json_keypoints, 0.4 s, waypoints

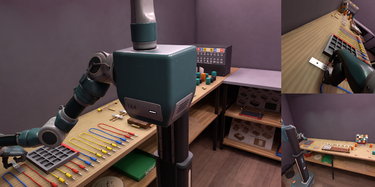R 256 -672 18, 0 -13 -99, -100 3 0, 18, tips 17 24 107, 17 70 108, 6 44 74, -10 41 66, -21 39 60. Base. Camera 578 393 670, -73 -59 -34, -61 79 -6
{"arm": {"points": [255.8, -656.3, 136.7, 274.6, -672.6, 17.8, 236.5, -671.5, 17.7], "thumb": [16.9, 23.8, 106.7], "index": [16.8, 70.2, 107.9], "middle": [6.0, 43.5, 74.2], "ring": [-9.6, 40.7, 65.5], "little": [-20.9, 38.8, 59.8]}, "base": [0.0, 0.0, 0.000]}

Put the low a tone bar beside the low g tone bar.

{"arm": {"points": [259.1, -667.2, 119.8, 277.3, -682.9, 0.6, 239.0, -681.4, 0.8], "thumb": [16.9, 23.7, 106.7], "index": [16.6, 70.3, 107.9], "middle": [5.9, 43.8, 74.1], "ring": [-9.7, 40.7, 65.5], "little": [-20.6, 38.7, 59.8]}, "base": [-0.2, 0.0, 0.000]}
